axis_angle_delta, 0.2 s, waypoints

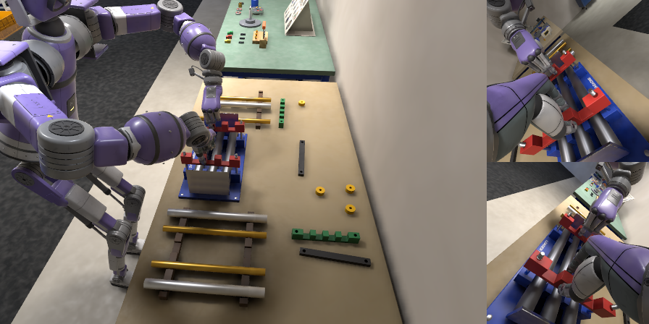R 485 -88 111, 6 1 -100, 0 100 1, 6, tips 16 31 124, 16 60 125, 7 45 63, -10 43 56. L 484 92 111, 10 -3 -99, 1 100 -2, 5, tips 16 -33 124, 15 -62 125, 7 -45 63, -10 -43 56. Base. Camera 671 -819 784, -6 73 -68, 100 8 0

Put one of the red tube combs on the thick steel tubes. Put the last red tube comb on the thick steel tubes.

right position: 0.0 0.0 -0.6; rotation: -0.20 -0.77 0.61 0.1; gripper: 0.0; thumb: 0.3 2.7 -1.1; index: 0.5 -2.6 -1.2; middle: 0.0 0.0 0.0; ring: 0.0 0.0 0.0
left position: 0.0 0.0 -0.5; rotation: -0.07 -0.68 0.73 0.1; gripper: 0.0; thumb: 0.4 -2.4 -1.0; index: 0.5 2.7 -1.2; middle: 0.0 0.0 0.0; ring: 0.0 0.0 0.0
